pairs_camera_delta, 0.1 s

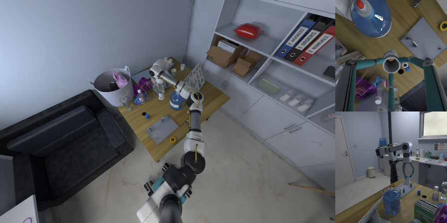R -60 -188 1082, -1 53 85, -59 68 -43, 43, tips 0 -27 198, 24 15 199, -24 15 199. Base. Head -43 57. Camera 1122, 0 -53 -85

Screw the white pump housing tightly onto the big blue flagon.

position x=+63 y=-38 z=-15 rotation rx=-0.1 ry=-7.3 rz=-12.5 grip=-15 thumb thumb_x=+0 thumb_y=+24 thumb_z=-8 index index_x=-33 index_y=-21 index_z=-14 middle middle_x=+33 middle_y=-19 middle_z=-13
